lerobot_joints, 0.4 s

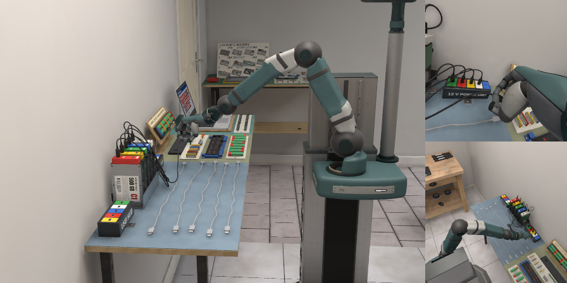R joints 105 19 110 -6 25, -77 -611 116, 15 -41 -90, -56 -78 26, 0, tips 17 39 105, 19 52 108, 7 46 62. Torso joints 494. Base. Camera 1790 -327 681, -95 -8 -29, -8 100 -2
{"j1.pos": 105.2, "j2.pos": 19.5, "j3.pos": 110.1, "j4.pos": -5.5, "j5.pos": 25.0, "grip.pos": 0, "thumb_x.pos": 17.1, "thumb_y.pos": 38.6, "thumb_z.pos": 105.5, "index_x.pos": 19.0, "index_y.pos": 52.5, "index_z.pos": 108.2, "middle_x.pos": 6.6, "middle_y.pos": 45.5, "middle_z.pos": 62.2, "t1.pos": 494.1, "forward.pos": 0.0, "left.pos": 0.0, "turn_left.pos": 0.0}

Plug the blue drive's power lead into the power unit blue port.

{"j1.pos": 105.8, "j2.pos": 19.1, "j3.pos": 111.6, "j4.pos": -12.8, "j5.pos": 40.8, "grip.pos": 0, "thumb_x.pos": 18.5, "thumb_y.pos": 49.0, "thumb_z.pos": 99.6, "index_x.pos": 21.2, "index_y.pos": 41.6, "index_z.pos": 101.5, "middle_x.pos": 6.6, "middle_y.pos": 45.5, "middle_z.pos": 62.4, "t1.pos": 494.1, "forward.pos": 0.0, "left.pos": 0.0, "turn_left.pos": 0.0}
